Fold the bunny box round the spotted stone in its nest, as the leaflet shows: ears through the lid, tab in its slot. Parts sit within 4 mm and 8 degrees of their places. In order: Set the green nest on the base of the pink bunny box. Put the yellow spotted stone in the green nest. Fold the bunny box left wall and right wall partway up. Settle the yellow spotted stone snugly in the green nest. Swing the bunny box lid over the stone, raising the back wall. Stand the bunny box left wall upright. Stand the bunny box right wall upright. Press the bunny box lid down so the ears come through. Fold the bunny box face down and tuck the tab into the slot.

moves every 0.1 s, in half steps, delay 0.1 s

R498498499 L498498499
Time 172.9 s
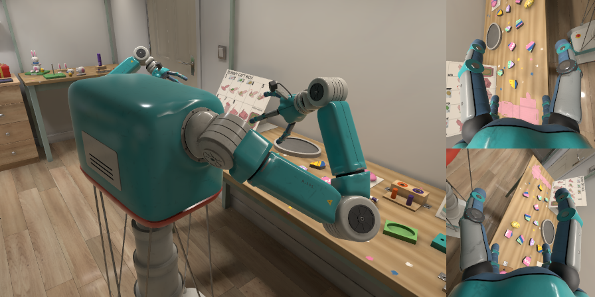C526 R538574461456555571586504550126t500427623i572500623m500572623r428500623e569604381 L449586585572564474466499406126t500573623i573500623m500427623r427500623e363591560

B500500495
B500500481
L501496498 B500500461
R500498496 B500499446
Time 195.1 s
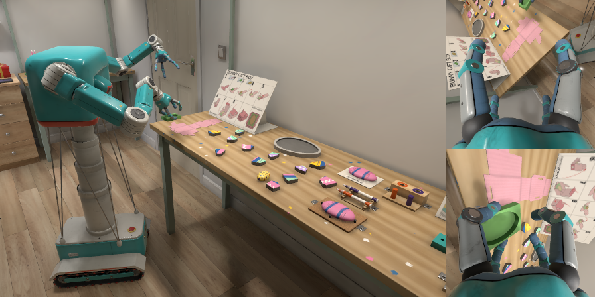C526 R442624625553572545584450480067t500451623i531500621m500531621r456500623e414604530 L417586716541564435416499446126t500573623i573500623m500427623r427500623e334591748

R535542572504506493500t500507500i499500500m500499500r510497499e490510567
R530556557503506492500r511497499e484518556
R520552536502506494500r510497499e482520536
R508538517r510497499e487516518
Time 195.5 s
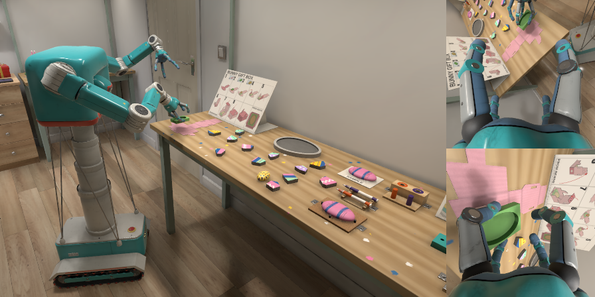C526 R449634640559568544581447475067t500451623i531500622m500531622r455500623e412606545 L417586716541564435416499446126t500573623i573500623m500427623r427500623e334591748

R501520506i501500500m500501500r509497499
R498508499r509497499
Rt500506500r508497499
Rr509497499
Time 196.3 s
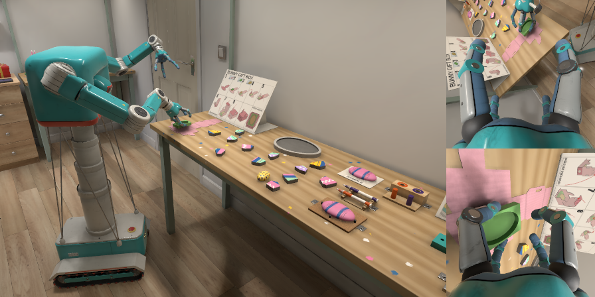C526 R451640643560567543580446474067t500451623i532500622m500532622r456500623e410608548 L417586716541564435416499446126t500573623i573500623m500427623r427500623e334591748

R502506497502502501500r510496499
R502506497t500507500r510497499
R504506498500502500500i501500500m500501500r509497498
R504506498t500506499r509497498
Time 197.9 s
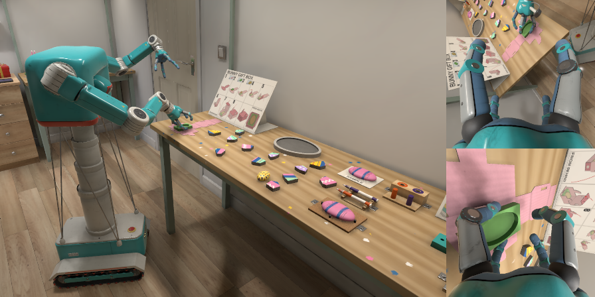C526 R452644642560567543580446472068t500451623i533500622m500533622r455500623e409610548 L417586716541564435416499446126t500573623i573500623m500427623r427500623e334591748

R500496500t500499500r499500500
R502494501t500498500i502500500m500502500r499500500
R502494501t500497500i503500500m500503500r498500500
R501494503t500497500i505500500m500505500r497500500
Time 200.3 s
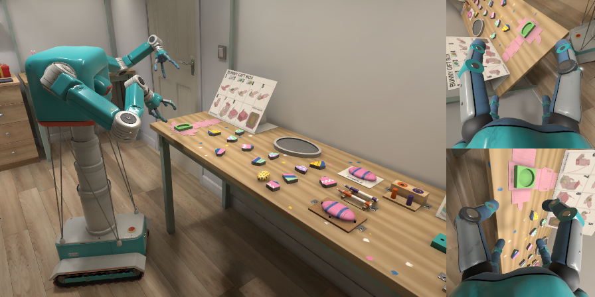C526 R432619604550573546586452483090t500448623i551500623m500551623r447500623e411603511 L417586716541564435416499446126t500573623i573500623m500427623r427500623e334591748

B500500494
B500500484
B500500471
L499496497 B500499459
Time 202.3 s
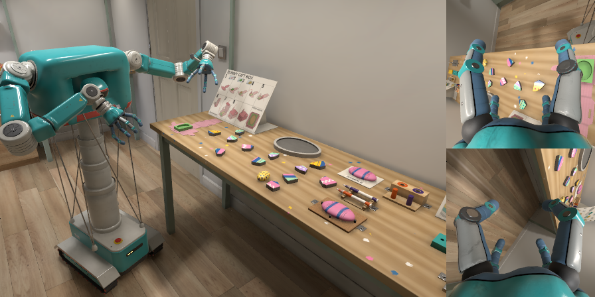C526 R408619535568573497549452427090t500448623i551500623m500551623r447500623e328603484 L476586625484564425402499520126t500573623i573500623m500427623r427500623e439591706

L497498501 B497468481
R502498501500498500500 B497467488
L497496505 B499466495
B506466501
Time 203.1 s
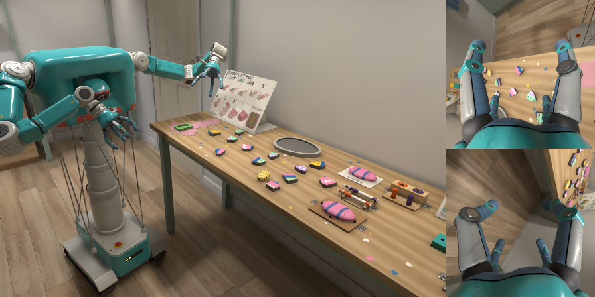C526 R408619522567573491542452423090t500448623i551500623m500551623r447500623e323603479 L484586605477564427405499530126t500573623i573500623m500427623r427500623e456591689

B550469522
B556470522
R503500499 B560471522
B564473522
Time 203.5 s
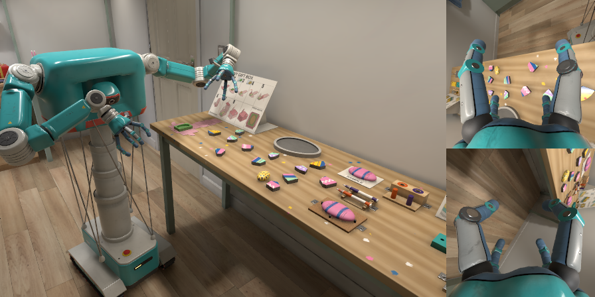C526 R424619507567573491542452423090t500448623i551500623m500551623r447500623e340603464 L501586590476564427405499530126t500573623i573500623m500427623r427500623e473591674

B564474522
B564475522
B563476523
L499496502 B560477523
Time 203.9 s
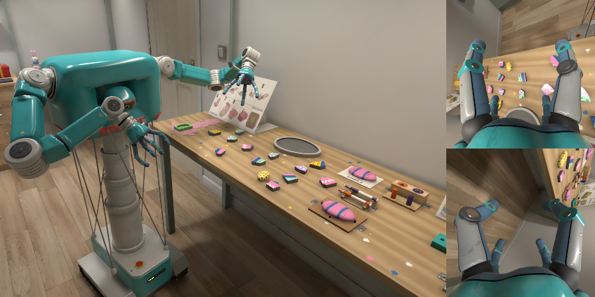C526 R446619487567573491542452423090t500448623i551500623m500551623r447500623e361603444 L523586570476564427405499530126t500573623i573500623m500427623r427500623e494591654

B554478523
B548479523
B541479523
B532480523
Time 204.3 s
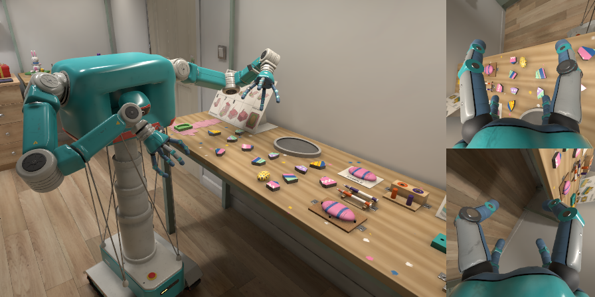C526 R464619470567574491542452423090t500448623i551500623m500551623r447500623e380603427 L541586552476564427405499530126t500573623i573500623m500427623r427500623e513591637

B523480523
B513480523
B504481524
B498481529
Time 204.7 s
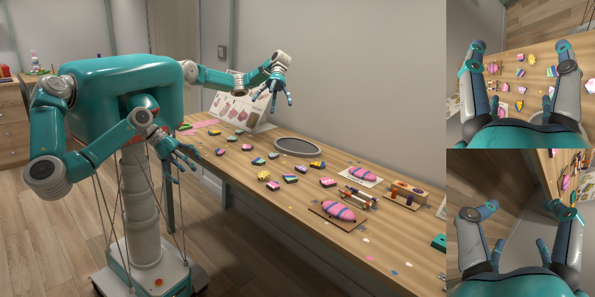C526 R473619462567574491542452423090t500448623i551500623m500551623r447500623e388603419 L550586545476564427405499530126t500573623i573500623m500427623r427500623e521591629

B496482530
B496484531
B496484543
R502498501 L501498503 B496485556
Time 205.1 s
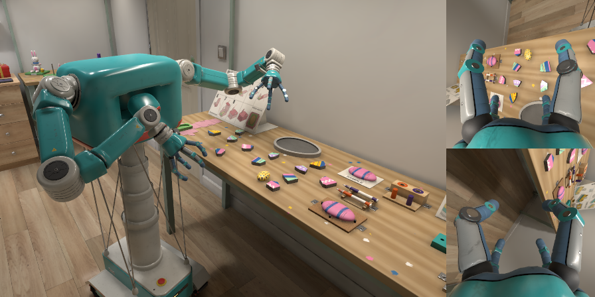C526 R479619468568573497549452427090t500448623i551500623m500551623r447500623e399603417 L548586557483564425402499522126t500573623i573500623m500427623r427500623e512591638

B496487561
R502498501 B497490566
B498491573
B498493576
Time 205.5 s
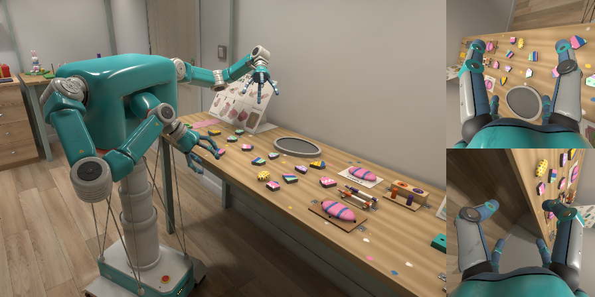C526 R490619481567573509561452437090t500448623i551500623m500551623r447500623e420603417 L541586582497564423400499504126t500573623i573500623m500427623r427500623e491591655

L499498502 B497495574
B498498568
B499501562
B500502554
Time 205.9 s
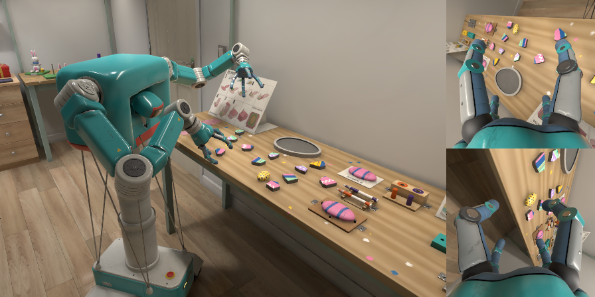C526 R499619500564573523573452451090t500448623i551500623m500551623r447500623e445603422 L527586609513564424402499482126t500573623i573500623m500427623r427500623e463591670

B500504544
B501505531
L501498498 B501507518
hold
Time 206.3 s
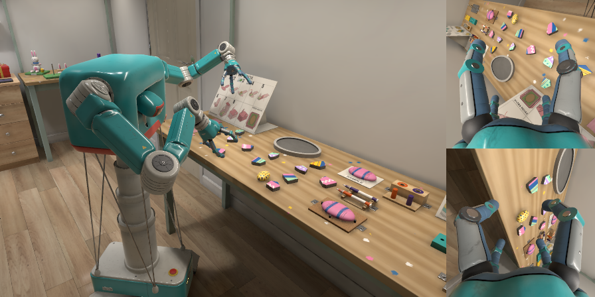C526 R503619512560573531579452461090t500448623i551500623m500551623r447500623e459603427 L517586624523564427405499469126t500573623i573500623m500427623r427500623e445591675

R497496498 L499496497
hold
hold
hold
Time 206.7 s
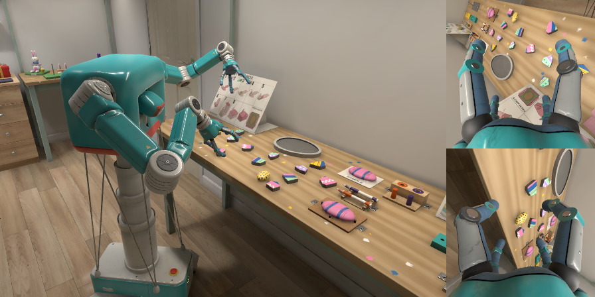C526 R503618512560573532579452462090t500448623i551500623m500551623r447500623e461603428 L516586624524564427405499468126t500573623i573500623m500427623r427500623e444591676

R508502498496498500500t500505500i494500500m500494500r505500500 B500500500
R519506496490494501500
R534512495486490503500r505500500
R545516493482488503500t500502500i495500500m500495500r505500500
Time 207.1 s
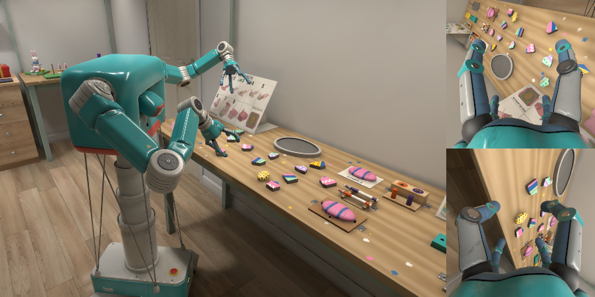C526 R506619512559575531580451466083t500451623i548500623m500548623r450500623e462602428 L517586624524564427405499468126t500573623i573500623m500427623r427500623e444591676

R548518492479486503500r505500500
R545520493479486503500t500503500r505500500
R545520493479486503500t500502500i497500500m500497500r503500500
R545522493479486503500t500506500i491500499m500491499r508500499
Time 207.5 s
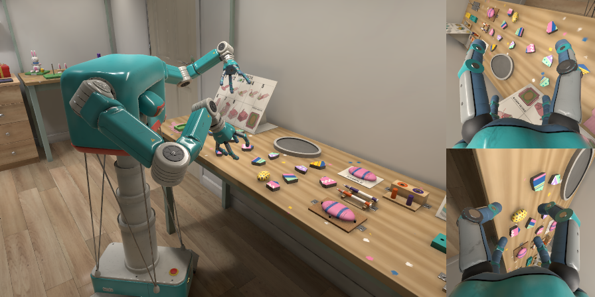C526 R516624510554580525584449481077t500454623i544500623m500544623r456500623e465597430 L517586624524564427405499468126t500573623i573500623m500427623r427500623e444591676

R545522493482486503500t500502500i498500500m500498500r502500500
R542520493482488503500t500502500i502500500m500502500r499500500
R534516495485490502500
R524512496489492502500
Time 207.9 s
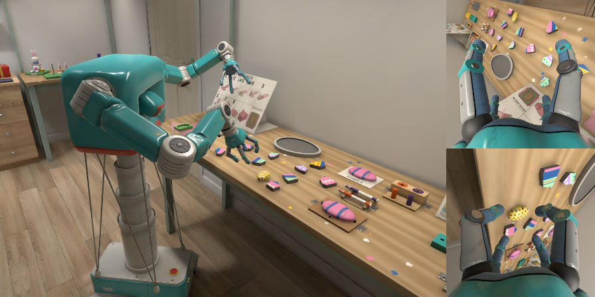C526 R526629509550585518586449497069t500457623i540500623m500540623r459500623e469593434 L517586624524564427405499468126t500573623i573500623m500427623r427500623e444591676

R512504496494496501500
hold
hold
hold
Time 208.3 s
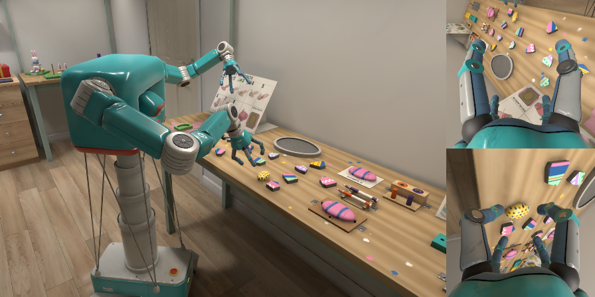C526 R529631508549586515587450503072t500458623i543500623m500543623r457500623e471592435 L517586624524564427405499468126t500573623i573500623m500427623r427500623e444591676

R507508500500504504500
R519518500499508513500
R531530500499514523500
R539538499498516529500
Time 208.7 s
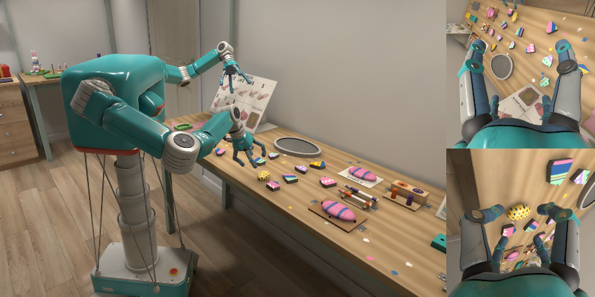C526 R531634508545588514589455501072t500458623i543500623m500543623r457500623e472592438 L517586624524564427405499468126t500573623i573500623m500427623r427500623e444591676

R538544500497514531500
R532548501494510532500
R524546503495506527500
R514540504494502520500
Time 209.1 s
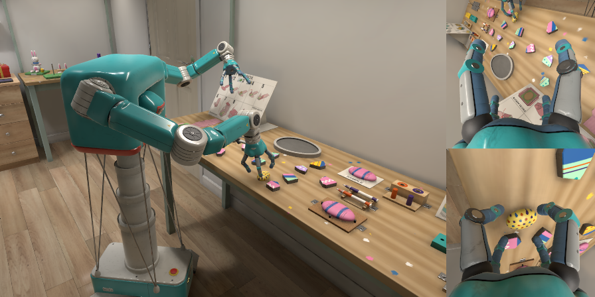C526 R539644508524597507597476492072t500458623i543500623m500543623r457500623e476592451 L517586624524564427405499468126t500573623i573500623m500427623r427500623e444591676

R508528503496500510500
R503514499
R501508498500502500500
hold
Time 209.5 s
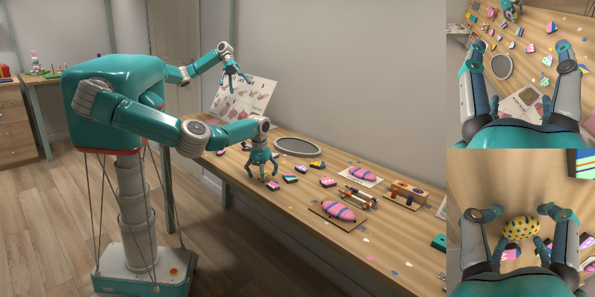C526 R541650509515599505599486492072t500458623i543500623m500543623r457500623e477592460 L516586625524564427405499468126t500573623i573500623m500427623r427500623e444591676

Rt500500501
Rt500500501
R500506500499498497500t500504501i496500500m500496500r504500500
R501504498498490496500t500512500i488500500m500488500r512500500
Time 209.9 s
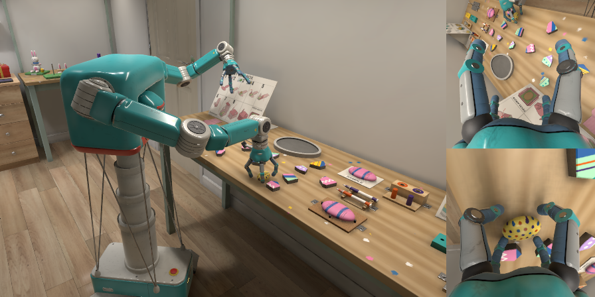C526 R541650508514599505599487491072t500457623i543500623m500543623r457500623e478591460 L517586624524564427405499468126t500573623i573500623m500427623r427500623e444591676

R505502496498484496500t500512500
R506502494498484496500t500512500i488500500m500488500r501500500
R505500496498488496500t500506500i495500500m500495500r501500500
Rt500501499i497500499m500497499r505500499
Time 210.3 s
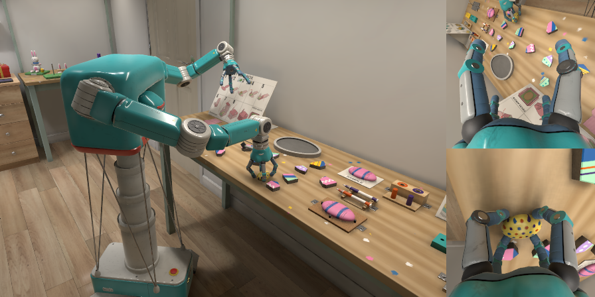C526 R542650508514599505599486501051t500468623i532500623m500532623r466500623e478591461 L517586624524564427405499468126t500573623i573500623m500427623r427500623e444591676

R501500498499498497500t500503498i492500497m500492497r512500497
Rt500504498i491500497m500491497r512500497
Rr509500498
Rr508500498
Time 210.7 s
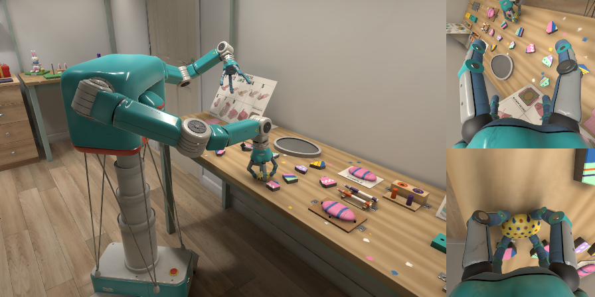C526 R542650508515599505599485504047t500470622i530500622m500530622r468500622e478591460 L517586624524564427405499468126t500573623i573500623m500427623r427500623e444591676

R498498499
R498492499
R498484499
R497462501501500498500e506480487
R492442502502502497500m501492498e506474475
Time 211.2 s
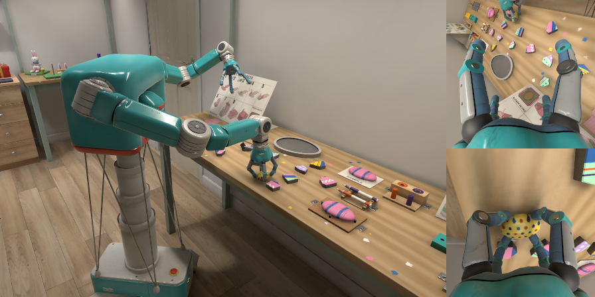C526 R542649508515599504599485504047t500470622i530500622m500530622r468500622e478591460 L517586624524564427405499468126t500573623i573500623m500427623r427500623e444591676

R475430503508506491500m501492498
R455424504514510485500m501492498
R437426505520512480500m501492498
R425434509524514477500m501492498
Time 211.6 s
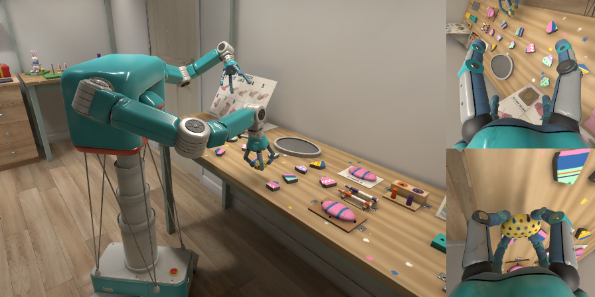C526 R537636509522597509598478499047t500470622i530500622m500530622r468500622e477587449 L517586625524564427405499468126t500573623i573500623m500427623r427500623e444591676

R417442511528516475500m501492498
R413448514529518473500m501492497
R410460514530520472500m501492497
R413470514527518472500m501492497
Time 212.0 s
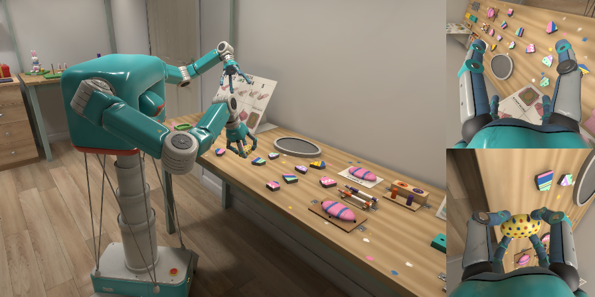C526 R520623511541588524591462481047t500470622i530500622m500530622r468500622e470593434 L517586624524564427405499468126t500573623i573500623m500427623r427500623e444591676

R427482511522514476500m502493498e466538476
R447490509517510485500m502493498e475528487
R472494506510506492500m502493498
R491496504m502493498
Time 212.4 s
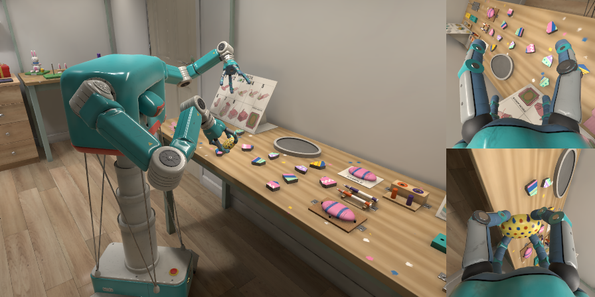C526 R505619513559574532580452464047t500470622i530500622m500530622r468500622e462601428 L517586624524564427405499468126t500573623i573500623m500427623r427500623e444591676

Rm502493498r508499498
Rm502493498r508499498
Rm502493498r508499498
Ri492499497m502493498r508499498 B500500494
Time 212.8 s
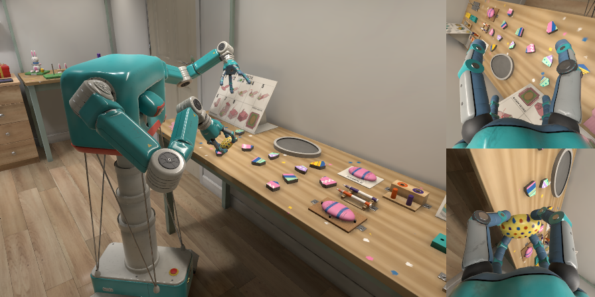C526 R505619513560573533579452463047t500470622i530500622m500530622r468500622e462602428 L517586624524564427405499468126t500573623i573500623m500427623r427500623e444591676

Ri492499497m502493498r508499498 B500500483
Rm502493498r508499498 B500500468
R497496498i492499498m502493498r508499498 L498496499 B500499456
Ri492499498m502493498r508499498 L501498498 B500498447
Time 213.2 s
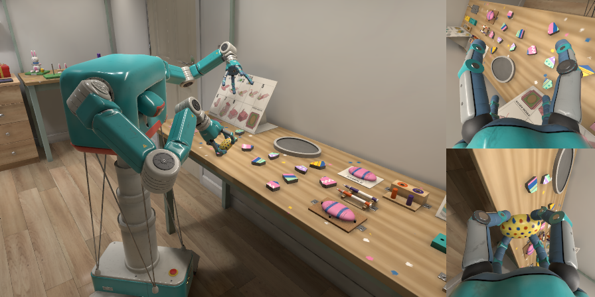C526 R503619510561573530578452459047t500470622i530500622m500530622r468500622e457602426 L521586620521564426404499472126t500573623i573500623m500427623r427500623e450591674

Ri492499498m502493498r508499498 L502498497 B500497438
R498498499i491499498m502493498r508499498 B500495431
Ri491499498m502493498r508499498 B500493427
Ri491499498m503493498r508499498 L501498498 B500491424
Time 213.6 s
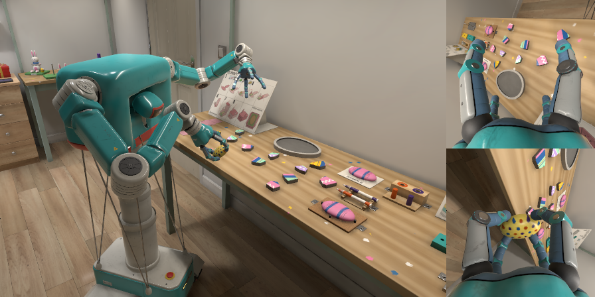C526 R497619494565573519569452447047t500470622i530500622m500530622r468500622e437601419 L534586599508564424401499490126t500573623i573500623m500427623r427500623e474591665

Ri491499498m503493498r508499498 B500489423
Ri491499497m503493498r508499498 B500487427
R501498498i491499497m503493498r508499498 B500485434
Ri491499497m503493498r508499498 B499483442
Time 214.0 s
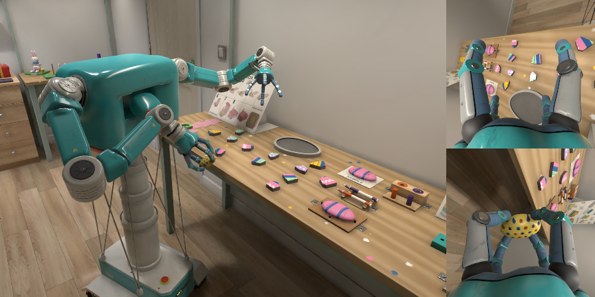C526 R486619474568573503555452432047t500470622i530500622m500530622r468500622e410601416 L546586568490564424401499513126t500573623i573500623m500427623r427500623e503591646

Ri491499497m503493498r508499498 L499498502 B498480451
Ri491499498m503493498r508499498 B497478458
Ri491499498m503493498r507499498 B497477467
Ri491499497m503493498r507499498 B496475477
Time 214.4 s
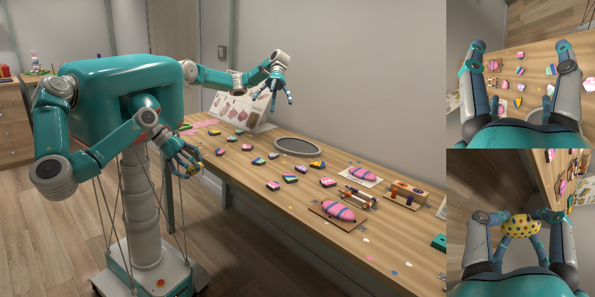C526 R477619462568573492543452424047t500470622i530500622m500530622r468500622e392601417 L551586545478564427404499529126t500573623i573500623m500427623r427500623e521591629

Ri491499497m503493498r507499498 L499498502 B496474488
Ri491499497m503493498r508499498 B492474493
R498496503i491499497m503493498r508499498 B484473497
Ri491499497m503493498r508499498 B474475486
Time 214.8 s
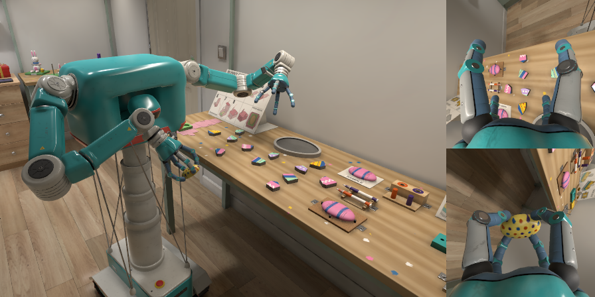C526 R476619460567573491542452423047t500470622i530500622m500530622r468500622e390601417 L551586542476564427405499531126t500573623i573500623m500427623r427500623e523591627

Ri491499497m503493498r508499498 B466477477
Ri491499497m503493498r508499498 B459478477
Ri491499498m503493498r508499498 B451479477
Ri491499498m503493498r508499498 B444480477
